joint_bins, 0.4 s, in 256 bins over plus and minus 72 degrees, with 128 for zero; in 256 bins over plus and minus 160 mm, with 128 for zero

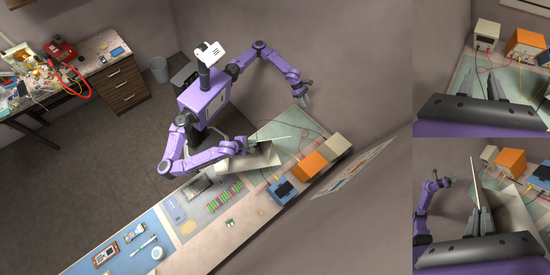R joints 96 67 113 117 100 72 2, 470 -116 381, 29 76 -58, 61 -61 -50, 7. L joints 84 91 102 116 63 56 5, 565 397 239, 75 -13 -65, -18 -98 0, 30. Torso joints 717. Base. Camera 588 -576 1363, -31 30 -90, 77 63 -5

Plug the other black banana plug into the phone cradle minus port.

127 104 125 111 136 137 102 1 128 128 128 128 128 128 128 82 128 128 128 128
